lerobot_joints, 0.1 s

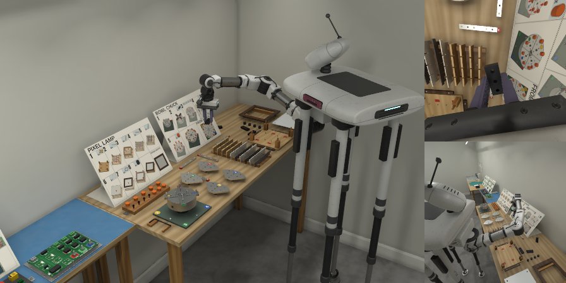R joints -8 109 -81 81 -72 102 -43, 584 434 1043, 0 -1 -100, 69 72 0, 24. Torso joints 582. Base. Camera -1501 1431 2063, 80 -39 -45, -45 -89 -2
{"j1.pos": -8.4, "j2.pos": 109.5, "j3.pos": -81.3, "j4.pos": 81.5, "j5.pos": -71.9, "j6.pos": 101.5, "j7.pos": -43.3, "grip.pos": 22, "t1.pos": 581.6, "forward.pos": 0.0, "left.pos": 0.0, "turn_left.pos": 0.0}

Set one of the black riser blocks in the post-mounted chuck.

{"j1.pos": -13.3, "j2.pos": 109.9, "j3.pos": -82.1, "j4.pos": 79.8, "j5.pos": -71.5, "j6.pos": 101.0, "j7.pos": -39.2, "grip.pos": 0, "t1.pos": 581.7, "forward.pos": -0.1, "left.pos": 0.0, "turn_left.pos": 0.0}
